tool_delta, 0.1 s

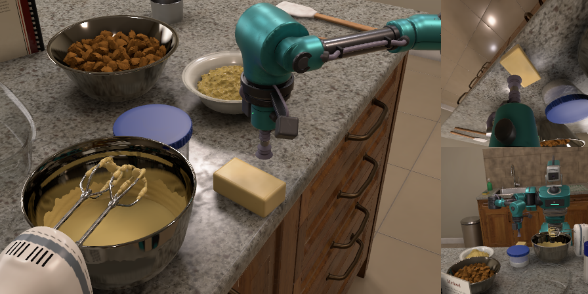R 56 518 691, 0 100 0, -90 0 -43, 40. Camera 603, -1 59 81, 100 1 0

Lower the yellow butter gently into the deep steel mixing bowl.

R500500524500500500500
